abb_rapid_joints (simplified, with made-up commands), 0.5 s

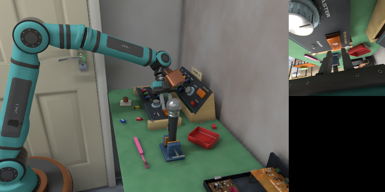R joints -25 16 96 -39 78 111, 769 172 77, 17 -60 -78, 96 27 0, 24. Camera 730 -729 571, -7 90 -44, 100 7 -1
MoveAbsJ [-24.5,16.1,95.9,-39.2,78.2,110.7], v10, fine, tool0;
g_MoveTo 24.4;

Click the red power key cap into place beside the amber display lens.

MoveAbsJ [-13.2,18.7,84.3,-17.9,79.1,98.8], v200, fine, tool0;
